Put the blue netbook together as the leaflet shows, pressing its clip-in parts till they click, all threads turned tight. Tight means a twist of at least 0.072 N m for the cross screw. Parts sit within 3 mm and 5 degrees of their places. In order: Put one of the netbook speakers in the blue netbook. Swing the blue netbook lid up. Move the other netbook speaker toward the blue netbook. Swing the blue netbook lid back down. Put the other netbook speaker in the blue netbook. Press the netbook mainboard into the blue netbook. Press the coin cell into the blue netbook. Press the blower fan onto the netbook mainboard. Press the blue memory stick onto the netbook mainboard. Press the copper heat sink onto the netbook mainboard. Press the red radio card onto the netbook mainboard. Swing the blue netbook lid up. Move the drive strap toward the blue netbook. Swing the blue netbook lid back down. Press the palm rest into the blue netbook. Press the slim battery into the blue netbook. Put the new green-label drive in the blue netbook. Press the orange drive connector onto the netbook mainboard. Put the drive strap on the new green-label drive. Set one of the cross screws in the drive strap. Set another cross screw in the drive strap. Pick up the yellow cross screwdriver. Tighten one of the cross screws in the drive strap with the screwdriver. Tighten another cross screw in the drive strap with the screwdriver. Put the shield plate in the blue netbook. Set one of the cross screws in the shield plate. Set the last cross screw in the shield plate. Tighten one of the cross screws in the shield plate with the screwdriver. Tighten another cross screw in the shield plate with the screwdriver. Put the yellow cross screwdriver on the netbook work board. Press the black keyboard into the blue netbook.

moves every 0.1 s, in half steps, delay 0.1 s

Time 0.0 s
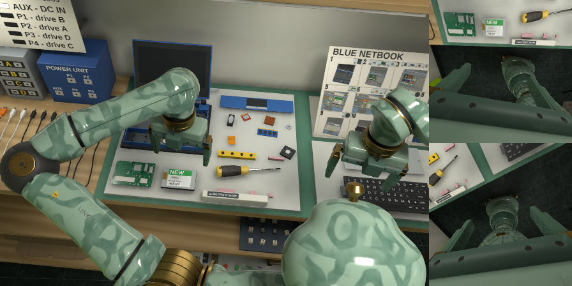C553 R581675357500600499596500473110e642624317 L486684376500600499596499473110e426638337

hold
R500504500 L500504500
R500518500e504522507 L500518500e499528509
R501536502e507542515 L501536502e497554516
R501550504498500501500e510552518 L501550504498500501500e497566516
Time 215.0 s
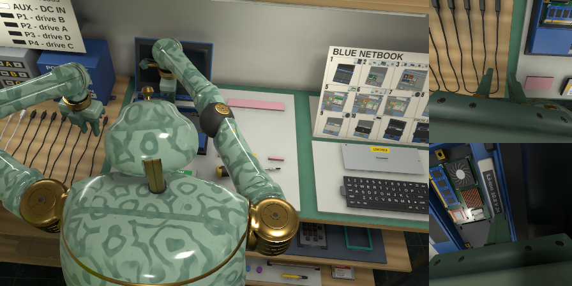C553 R470740471500600501507499600000e507689409 L415724424501600501597499475029e351681388

R499494498
R499496498
hold
hold
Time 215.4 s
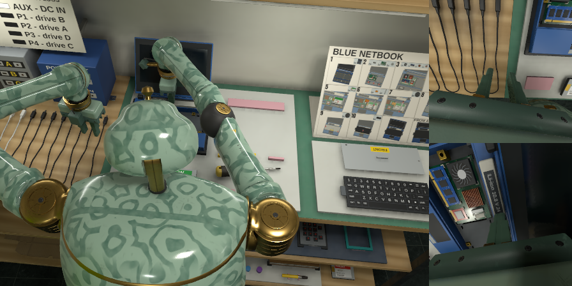C553 R469740471500600501507499600000e507689409 L415724424501600501597499475029e351681388

R502490499 L517502493500510500489
R503482497500502500500 L537504484500522500500
R513472490500508500500 L563508474500538500500
R528468481501514502500 L582512466500548500500
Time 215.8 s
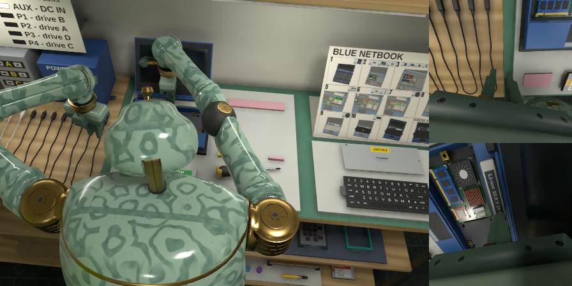C553 R470736470500600501509499600000e511689411 L422725421501600501592499460018e355680393

R546470467501522502500 L595512462500556500500
R565478453501532502500 L601512460500558500500
R580484442499538503500 L605514459500562500500
R592486432499544503500 L612514455500566500500
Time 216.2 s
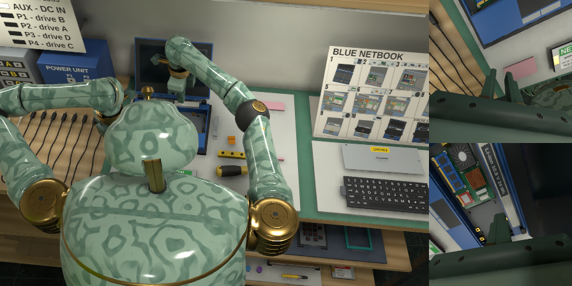C553 R480732463499600503526498596000e530691415 L440728414501600500571499430018e365680404

R596484426498548501500 L617514453500570500500e621518571
R600484423498550501500 L621516450500572500500e633526563
R600484423497552503500 L619518451500572500500e637530550
R600486425497552503500 L610520455502566499500e630532533
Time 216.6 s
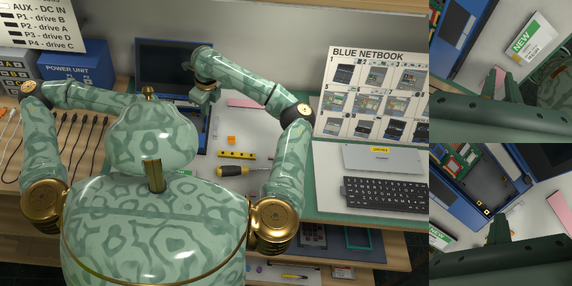C553 R501729448499600504558497582000e559688411 L464732404500600500527500404018e390682419

R600484425498550501500 L591520463501554497500
R600484423498550501500 L557520476499534498500
R598482425499550503500 L528514489499516498500
R598484425499550503500 L510508497
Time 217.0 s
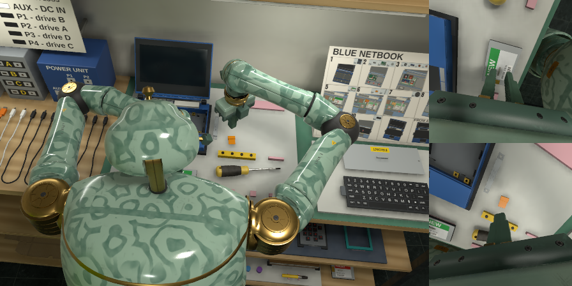C553 R522726433499600505583498555000e583683399 L480736397500600500494500400018e412688424

R598484425498550501500 L502502499500502500500
R597484428498550501500
R587486435499544503500
R562490451498532501500
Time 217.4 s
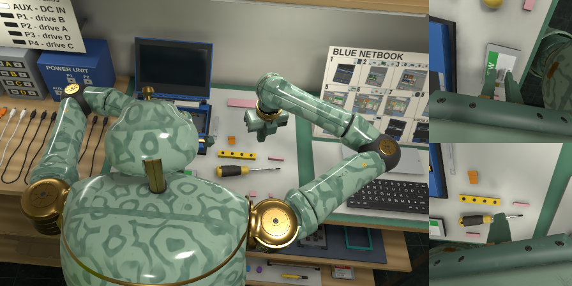C553 R542722418499600506597500522000e601679379 L481736397500600500492500400018e414689424

R539494469498520501500
hold
R505498496
L499500498
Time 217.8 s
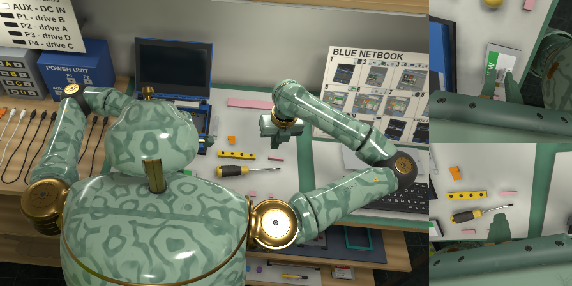C553 R549721413499600506599501510000e607679368 L481736397500600500492500400018e414689424

hold
hold
L494506502
L486516502502500499500
L482526503
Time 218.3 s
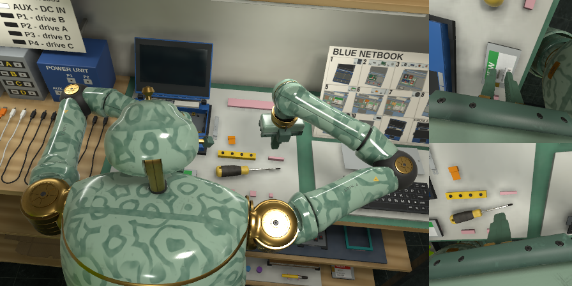C553 R549721413499600505599501510000e607679368 L479738398500600500492500400018e412691424

L482532503
L488526502
L494514500
L497506499
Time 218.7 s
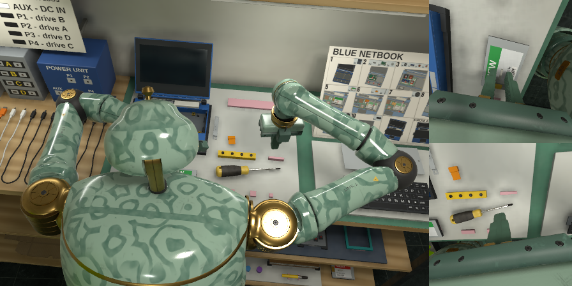C553 R549721413499600505599501510000e607679368 L477743398500600500492500400018e409695423

L500502500
hold
hold
L500498500
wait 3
L499498498500500500482
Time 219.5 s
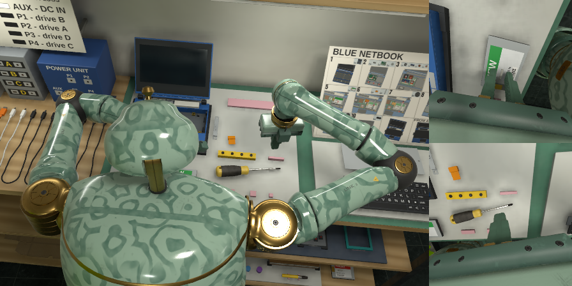C553 R549721413499600505599501510000e607679368 L477744398500600500492500400018e409695423

hold
hold
hold
L500494500
L500486500e502496499
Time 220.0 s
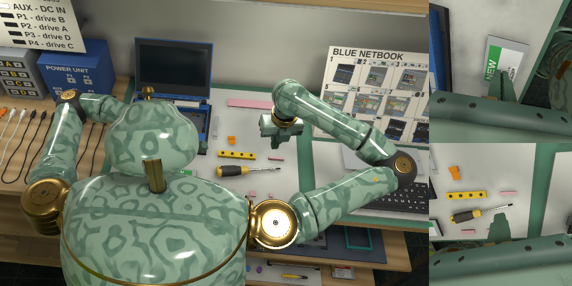C553 R549721413499600505599501510000e607679368 L477743398500600500492500400003e409695423

L501472504
L501458510
L502456535
L504470568
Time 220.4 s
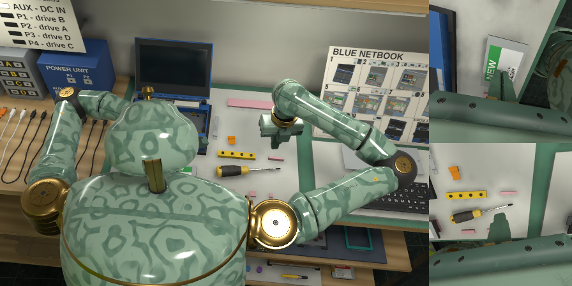C553 R549721413499600505599501510000e607679368 L477738399500600500492500400003e409692423

L506486594e489510499
L508494613e496522499
L508500619e506522500
L508500621503498501500e517520501
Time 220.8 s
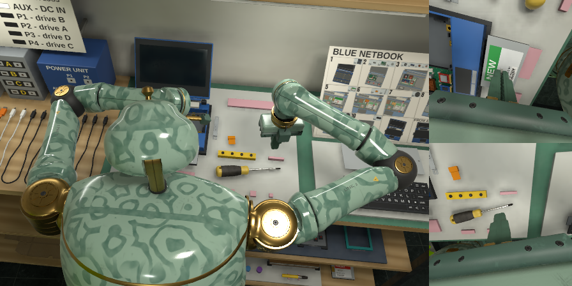C553 R549721413499600505599500510000e607679368 L479734421500600499492499400003e408693423

L508502619
L509504617
L507512598
L505524570502500499500
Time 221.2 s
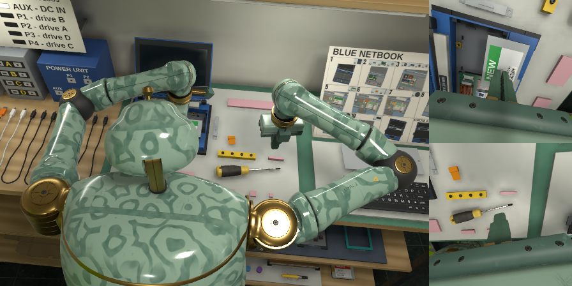C553 R549721413499600505599500510000e607679368 L481734443500600499493499400003e412695424

L502532541
L501528516
L501518502
L499508498
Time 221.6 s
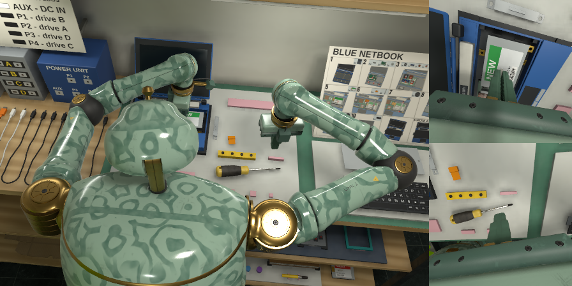C553 R549721413499600505599500510000e607679368 L482740453500600500493500400003e417700423

hold
hold
hold
L500498500502500499500
L501500502508502498500
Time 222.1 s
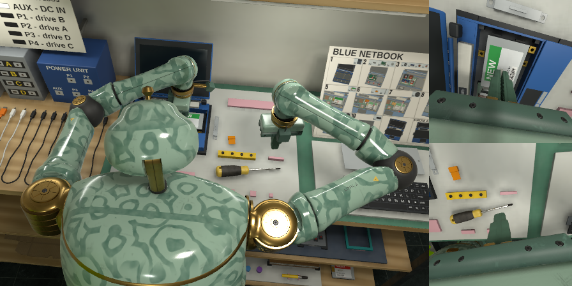C553 R549721413499600505599501510000e607679368 L482741453500600500493500400003e417701423

L501502502510502497500
L500502500508500498500
L500502500504500499500
L497502499502500499500
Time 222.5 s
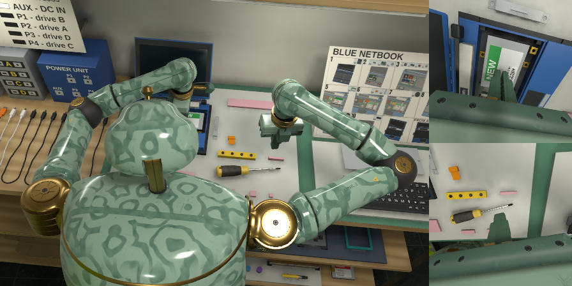C553 R549721413499600505599501510000e607679368 L482742454502600505492505400003e415702423

L496502499
L494502500
L496502499
L497502499501500504500
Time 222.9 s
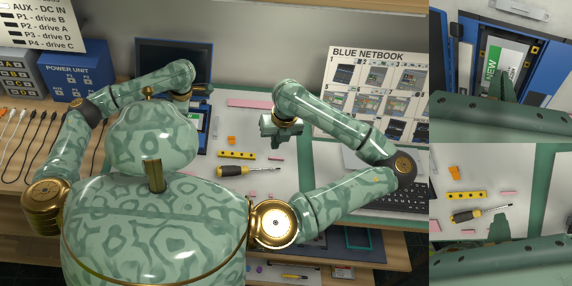C553 R549721413499600505599501510000e607679368 L481742454502600506492506400003e414703423

L497500497500500506500
L499500496
L498500494
L498502494
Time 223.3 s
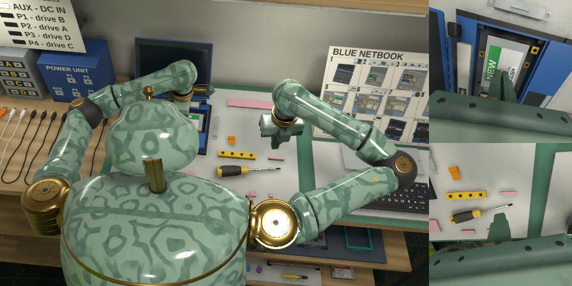C553 R549721413499600505599501510000e607679368 L481743453500600506492506400003e415702423

hold
L499504498496500501500
L500502500494500502500
L500500500492500500500
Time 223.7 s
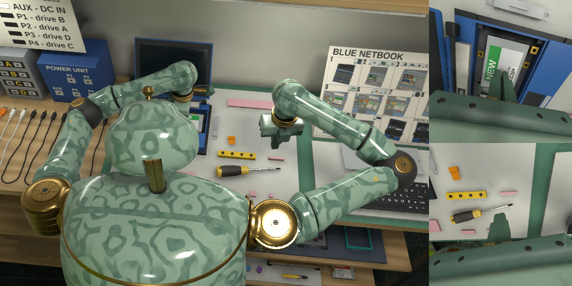C553 R549721413499600505599501510000e607679368 L481744453500600504492504400003e416702423

hold
L500500500498500501500
hold
L500500500
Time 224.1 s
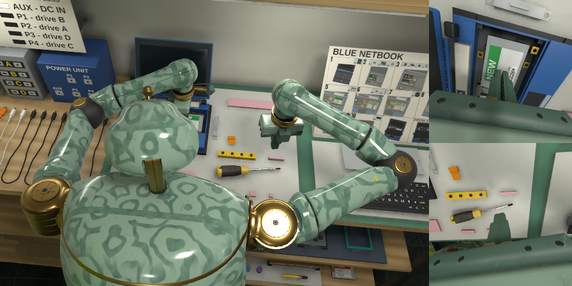C553 R549721413499600505599501510000e607679368 L481744453499600501492501400003e416702423

hold
hold
R490504509499502498538 L500500500500500500510
R477510522 L500498500500500500509
R457518543497502499500 L500494500
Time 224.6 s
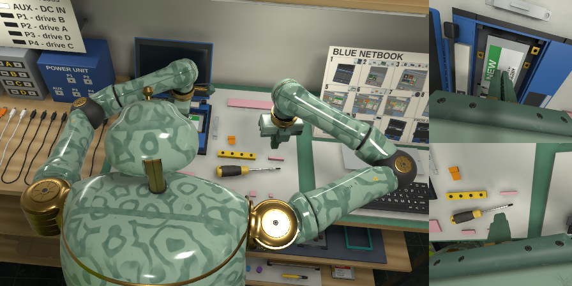C553 R548722414500600505600500510013e606679371 L481744453499600501492501400012e417702423

R441524558496502501500 L497486499
R429528568496502501500 L497472499
R426530571497502499500 L493460498500496500500
R426532571497502499500 L477454488500486500500
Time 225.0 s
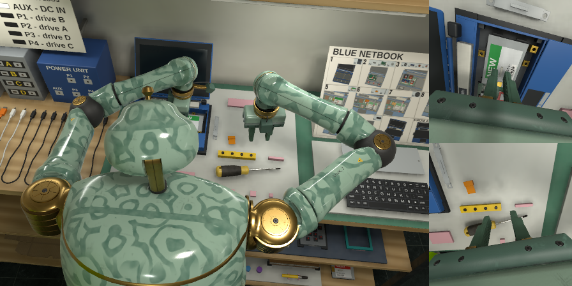C553 R537727425500600502600500508038e598679384 L481741454499600501492501400012e416700423

R429534568498502501500 L453454477501472497500
R444536555 L424462465501454497500
R461538537500500500500 L402472455499442498500
R481532519 L392476448499436496500
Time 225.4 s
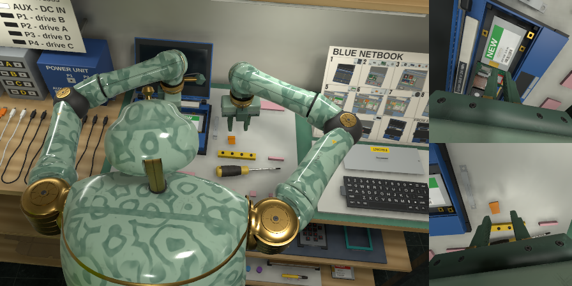C553 R523734439501600499600499507038e583682399 L472732449500600502512502401012e405692423

R494522506 L389478447499434496500e381468460
R499512498 L389478447499432498500e386470450
L389478447499432498500
L389478447499434498500
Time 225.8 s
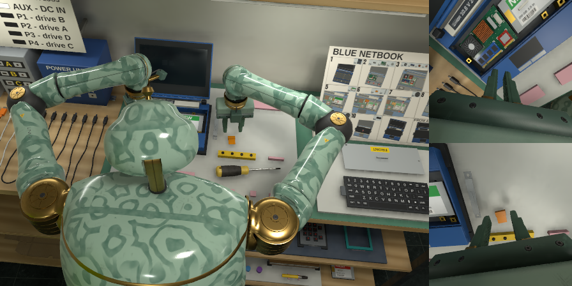C553 R521740441501600499600499507038e581685401 L446727437501600504561502421012e374683411

R500498500 L390478448499434498500
R500498500 L394478449499434498500
L401480451499440498500
L424486463499454498500
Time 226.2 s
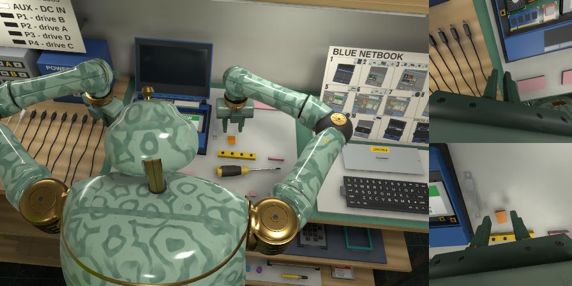C553 R521740441501600500600499507038e581685401 L426723428502600505588501453012e359679398

L451490476497470499500
L476496489498484501500
hold
hold
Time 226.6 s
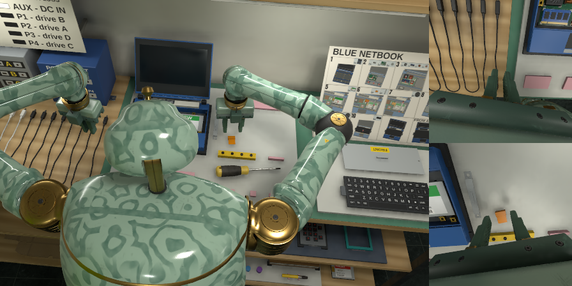C553 R521740441501600500600499507038e581685401 L415721423502600505597499475012e350679387

hold
R499508496
R500518492501502502500
R499530490
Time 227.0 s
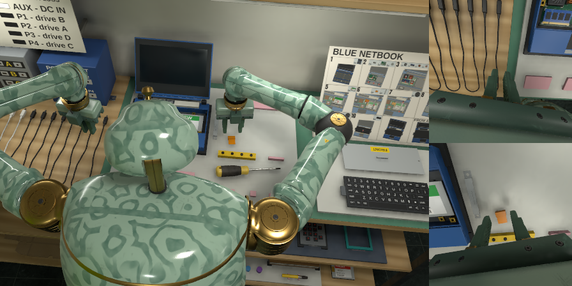C553 R521741441501600500600499507038e581686401 L415721423501600505597500476012e350679387

R498536488501502502500
R500528492
R501516496
hold
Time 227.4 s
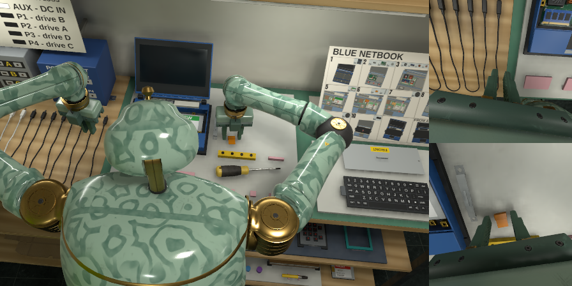C553 R521747439499600500600501506038e582690400 L415721423501600505597500476012e350679387

R499502498
hold
hold
R500498500500500500462
hold
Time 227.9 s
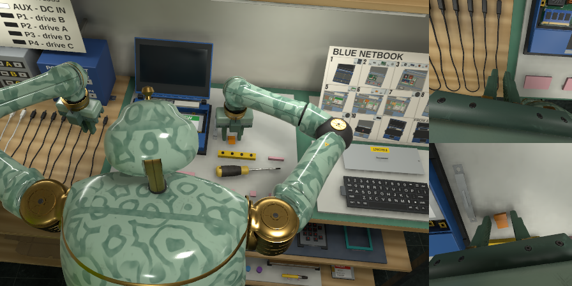C553 R520748439499600500600501506033e582690400 L415721423501600505597500476012e350679387

hold
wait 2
R499490498
R499478498
R499460498
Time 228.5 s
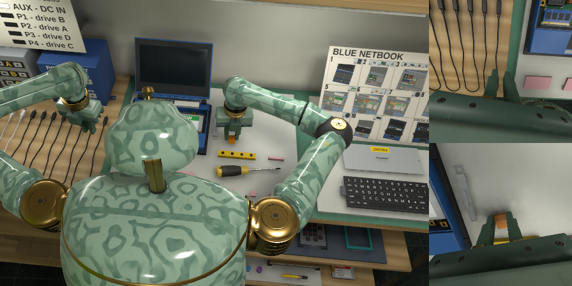C553 R520747439499600500600501506023e582690400 L415721423501600505597500476012e350679387

R496446501500496500500
R479450507500482500500
R459464515500468500500e462492525
R438480523499452498500e442508535
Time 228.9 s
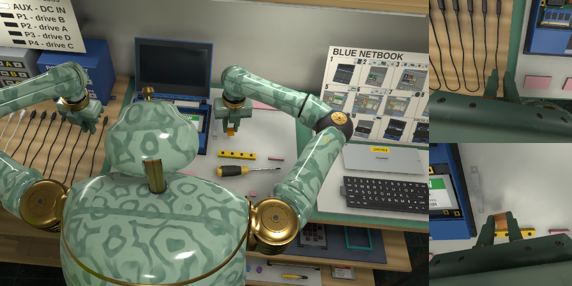C553 R518737440499600500599501514023e580684401 L415721423501600505597500476012e350679387

R425494529501440497500
R419500529502436499500
R417500530503434501500
R418500532502434499500
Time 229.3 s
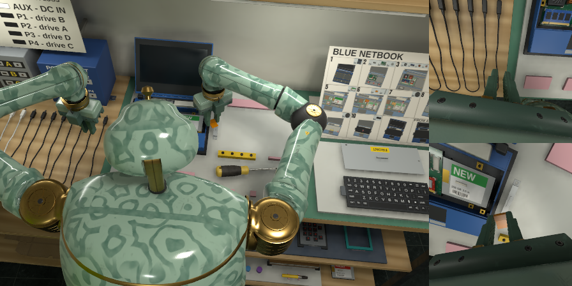C553 R502735446500600499584500555023e566687409 L415721423501600505597500476012e350679387

R418500532502434499500
R418500532502434499500
R420500531503434501500
R420502531503434501500
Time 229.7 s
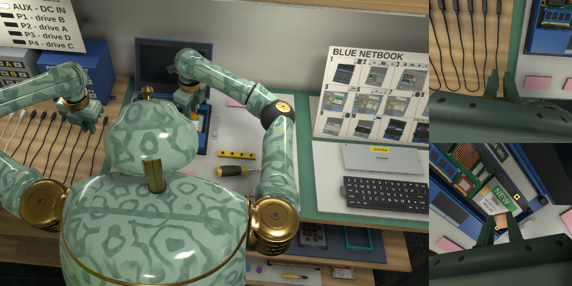C553 R485736453501600499549501587023e547690414 L415721423501600505597500476012e350679387

R425506528502438499500
R442518522502452499500
R464530513504470501500
R483532507503486501500
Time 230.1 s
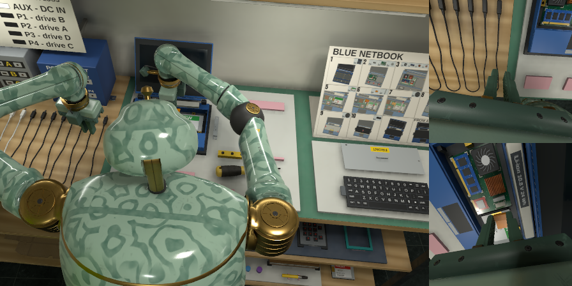C553 R470739459500600499509501600023e525695414 L414721423501600505597500476012e350679387

R495526504
R500514500
R502504499502500499500
hold
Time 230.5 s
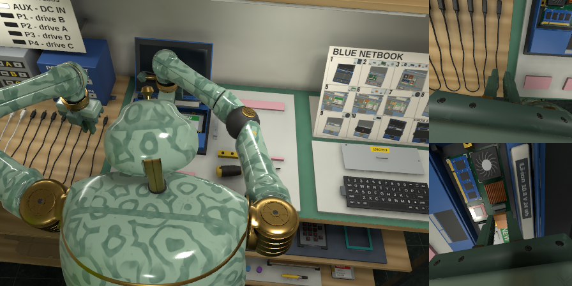C553 R469743459500600500507500600023e524697413 L415721423501600505597500476012e350679387

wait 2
R499500498
R499502498
R499506496
R499508498
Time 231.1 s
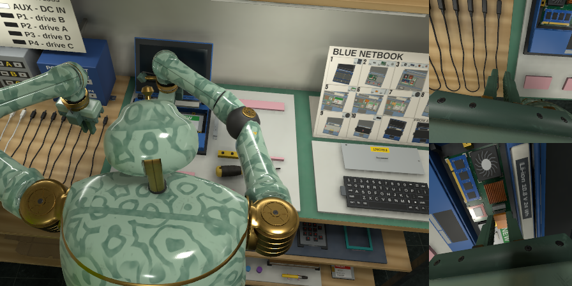C553 R469743459500600500507500600023e524697413 L415721423501600505597500476012e350679387

R500508500
R500508500
R499510498
R501510497
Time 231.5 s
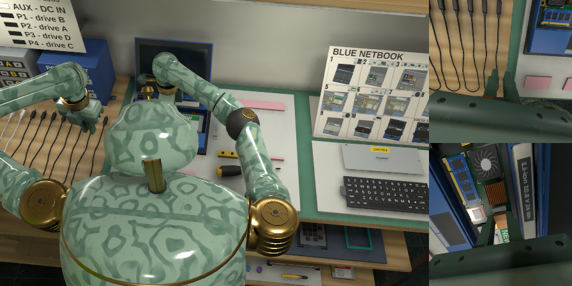C553 R469745459500600500507500600023e524698413 L415721423501600505597500476012e350679387

R502512499
R502516499
R502518499
R500500500500500500500
hold
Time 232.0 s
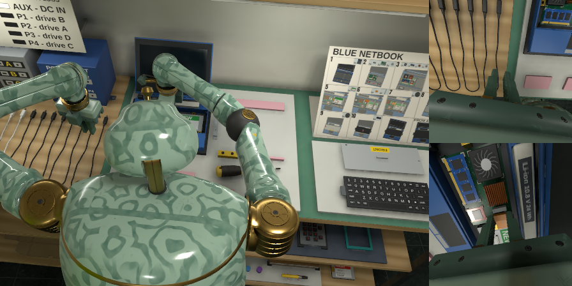C553 R469746459500600501507499600023e524699413 L415721423501600505597500476012e350679387

hold
hold
hold
hold
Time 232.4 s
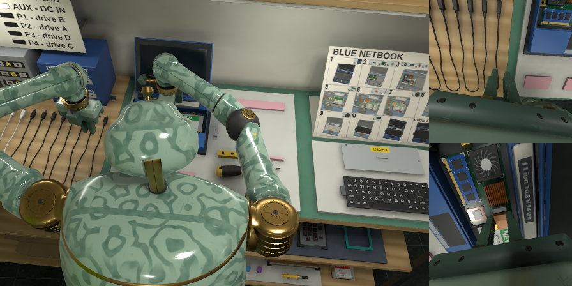C553 R469746459500600500507500600023e524699413 L415721423501600505597500476012e350679387

R502500499500500500510
R502500499500500500506
hold
R500496500
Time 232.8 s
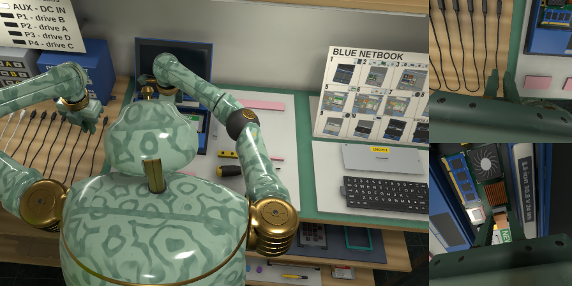C553 R469746459500600500507500600029e525699413 L415721423501600505597500476012e350679387

R499488498
R499472498
R501456497
R509450495500510500500
